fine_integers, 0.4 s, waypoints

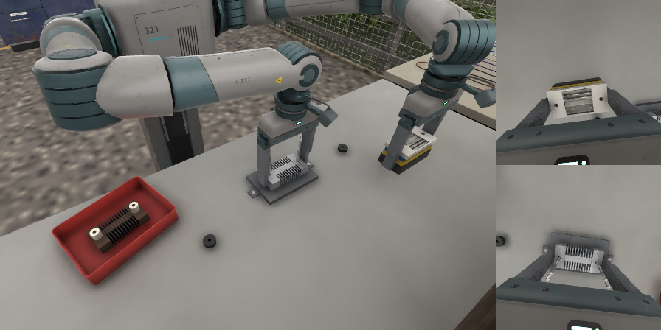R 580 54 34, 0 -1 -100, -1 -100 1, 109. L 726 301 67, 0 0 -100, -2 -100 0, 110. Base. Camera 927 -278 512, -60 39 -70, 56 83 -1
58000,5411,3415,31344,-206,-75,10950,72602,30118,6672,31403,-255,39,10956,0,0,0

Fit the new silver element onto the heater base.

57963,5426,2756,31344,-216,-72,9951,72550,30106,6786,31406,-254,65,9953,0,4,-1
